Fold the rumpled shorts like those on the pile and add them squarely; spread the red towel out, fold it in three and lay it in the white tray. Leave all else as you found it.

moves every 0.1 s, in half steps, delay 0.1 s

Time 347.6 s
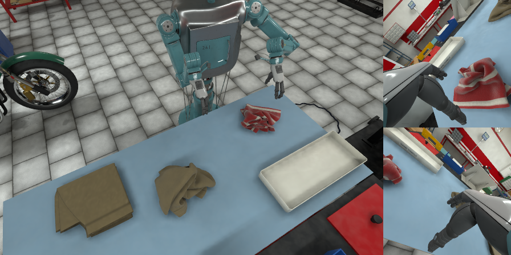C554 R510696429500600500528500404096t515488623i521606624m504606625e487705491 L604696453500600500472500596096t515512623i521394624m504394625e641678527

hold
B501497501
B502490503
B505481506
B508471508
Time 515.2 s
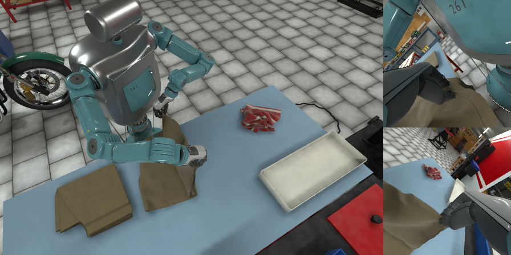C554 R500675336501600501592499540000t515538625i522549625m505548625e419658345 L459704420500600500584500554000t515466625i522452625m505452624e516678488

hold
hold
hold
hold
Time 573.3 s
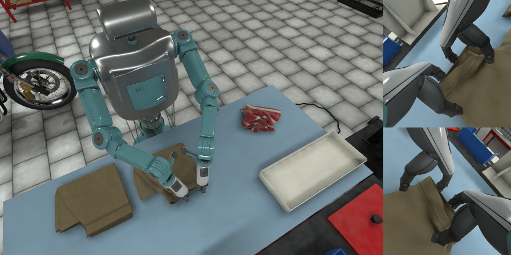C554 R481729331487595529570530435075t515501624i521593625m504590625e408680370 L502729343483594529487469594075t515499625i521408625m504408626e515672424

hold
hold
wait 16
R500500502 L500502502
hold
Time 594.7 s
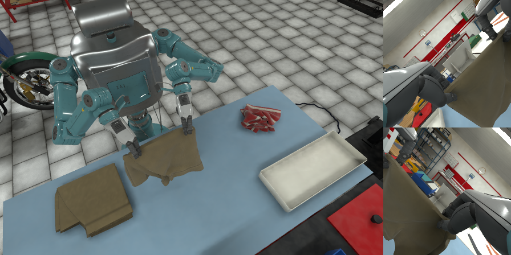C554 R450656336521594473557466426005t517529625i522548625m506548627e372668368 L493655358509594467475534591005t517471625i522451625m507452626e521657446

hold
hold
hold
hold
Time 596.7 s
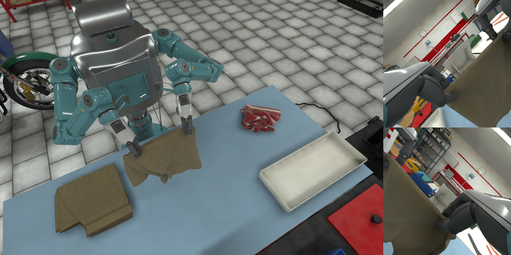C554 R450656336521594473557466426005t517529625i522548625m506548627e372668368 L493656358509594467475534591005t517471625i522451625m507452626e521657446

B500487500
B501476500
B501465500
B501455500
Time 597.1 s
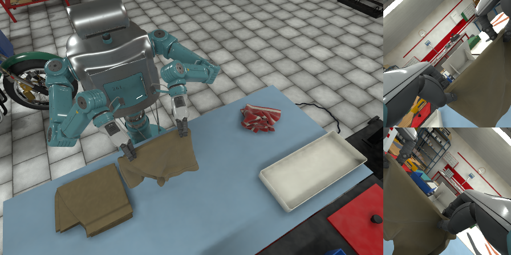C554 R442656332521594473557466426005t517529625i522548625m506548627e364668363 L485656354509594467475534591005t517471625i522451625m507452626e513657442

B500447501
B500441501
B501437500
B501435500
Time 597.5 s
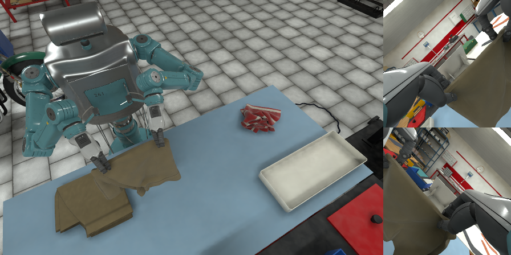C554 R420655320521594473557466426005t517529625i522548625m506548627e342668351 L463655342509594467475534591005t517471625i522451625m507452626e491657430

B501434501
B501435501
B501438500
B501443500
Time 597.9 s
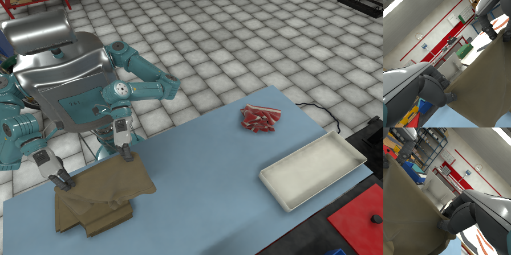C554 R398656308521594473558466426005t517529625i522548625m506548627e323668341 L441655330509594467475534591005t517471625i522451625m507452626e472657420

B501449500
B500457500
B500467500
B500477501
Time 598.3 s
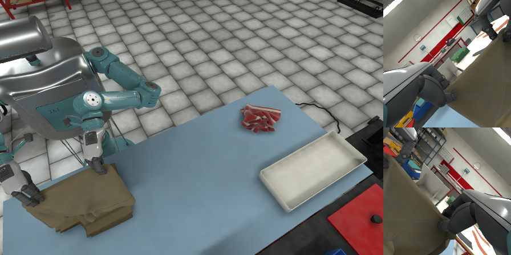C554 R377656297521594473558466426005t517529625i522548625m506548627e300668328 L420655320509594467475534591005t517471625i522451625m507452626e448657408

B501488500
hold
hold
hold
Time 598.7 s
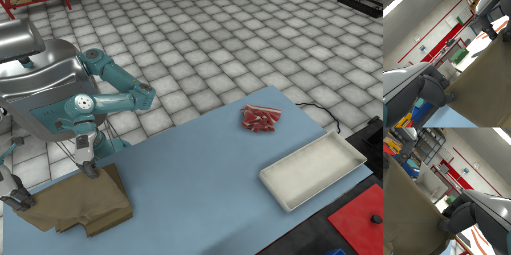C554 R376656296521594473558466426005t517529625i522548625m506548627e298668327 L418656318509594467475534591005t517471625i522451625m507452626e446657406

hold
hold
hold
hold
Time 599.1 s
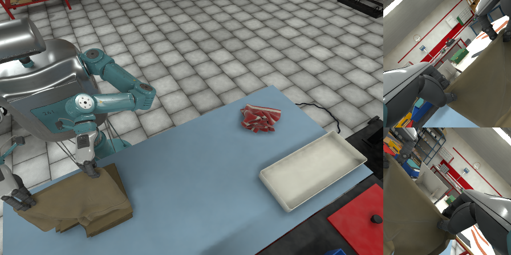C554 R375656296521594473558466426005t517529625i522548625m506548627e298668327 L418656318509594467475534591005t517471625i522451625m507452626e446657406

hold
R500500500
hold
hold
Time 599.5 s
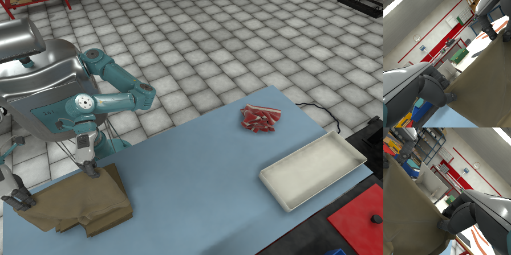C554 R375656296521594473558466426005t517529625i522548625m506548627e298668327 L418656318509594467475534591005t517471625i522451625m507452626e446657406

hold
hold
hold
hold
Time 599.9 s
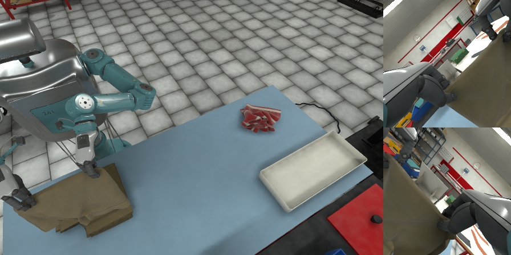C554 R375656296521594473558466426005t517529625i522548625m506548627e298668327 L418656318509594467475534591005t517471625i522451625m507452626e446657406

hold
hold
hold
hold
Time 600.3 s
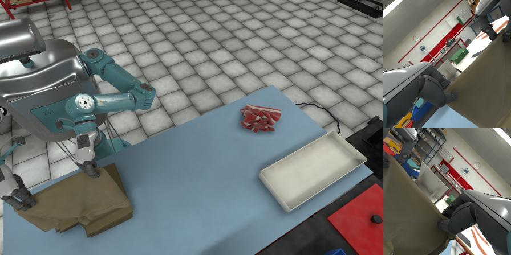C554 R376656296521594473558466426005t517529625i522548625m506548627e298668327 L418656318509594467475534591005t517471625i522451625m507452626e446657406

hold
R500498498 L500500498
R505500488 L505500488
R509500479 L511500479
R516502469 L516500469
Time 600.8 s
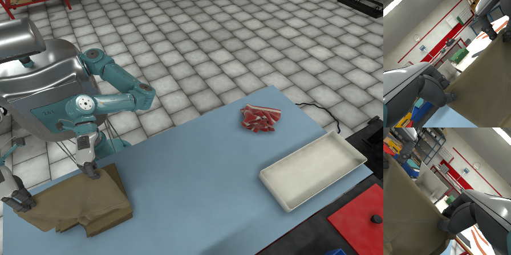C554 R376656294521594473558466426005t517529625i522548625m506548627e298668327 L419656316509594467475534591005t517471625i522451625m507452626e446657406

R518502463 L520500463
R518502461 L523502459
R518504461 L520504461
R514506469 L516506471
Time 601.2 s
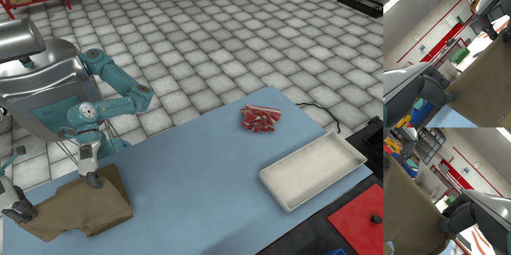C554 R381656285521594473558466426005t517529625i522548625m506548627e301666327 L423657308509594468475534591005t517471625i522451625m507452626e443656402

R511510479 L511508481
R505514490 L505512490
R500520500 L502520498
R496532506 L498532506
